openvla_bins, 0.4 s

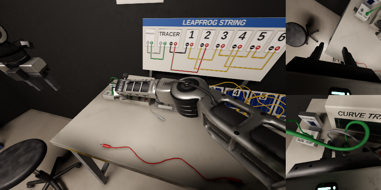R -118 -5 653, -13 14 98, 98 -11 15, 10. L -390 -32 406, 0 61 79, 100 0 0, 60. Base. Head 0 37. Camera 437, 0 -80 -60

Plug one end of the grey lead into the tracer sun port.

126 119 123 134 128 129 1 128 128 128 128 128 128 139 128 128 128 128 128
